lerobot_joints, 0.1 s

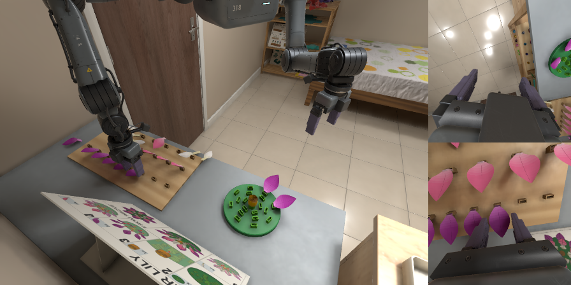R joints 46 95 -92 99 -44 -3 153, 239 -589 864, 0 0 -100, 87 50 0, 50. L joints 24 -13 -26 88 0 -115 28, 500 -3 991, 0 0 -100, 0 -100 0, 94. Torso joints 518. Base. Camera 800 -583 1421, -64 37 -67, 51 86 -2
{"right_j1.pos": 46.0, "right_j2.pos": 94.6, "right_j3.pos": -92.5, "right_j4.pos": 99.4, "right_j5.pos": -43.5, "right_j6.pos": -3.5, "right_j7.pos": 153.1, "right_grip.pos": 53, "left_j1.pos": 24.5, "left_j2.pos": -12.6, "left_j3.pos": -25.9, "left_j4.pos": 87.8, "left_j5.pos": 0.3, "left_j6.pos": -115.1, "left_j7.pos": 28.3, "left_grip.pos": 100, "t1.pos": 517.8, "forward.pos": 0.0, "left.pos": 0.0, "turn_left.pos": 0.0}

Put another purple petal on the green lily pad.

{"right_j1.pos": 45.2, "right_j2.pos": 93.3, "right_j3.pos": -93.2, "right_j4.pos": 98.1, "right_j5.pos": -41.9, "right_j6.pos": -3.6, "right_j7.pos": 153.0, "right_grip.pos": 53, "left_j1.pos": 24.5, "left_j2.pos": -12.6, "left_j3.pos": -25.9, "left_j4.pos": 87.8, "left_j5.pos": 0.3, "left_j6.pos": -115.1, "left_j7.pos": 28.3, "left_grip.pos": 100, "t1.pos": 517.8, "forward.pos": 0.0, "left.pos": -0.1, "turn_left.pos": 0.0}
